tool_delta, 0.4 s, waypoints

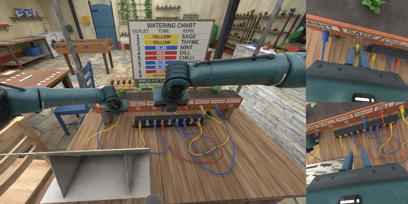R 56 304 382, -3 88 48, 100 0 5, 24. L -181 436 510, -3 87 50, 100 1 4, 13. Base. Head 0 35. Camera 579, 0 58 82, 100 0 0

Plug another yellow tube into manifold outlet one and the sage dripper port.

R500500500500500500500 L509501505500500499487 B500500500
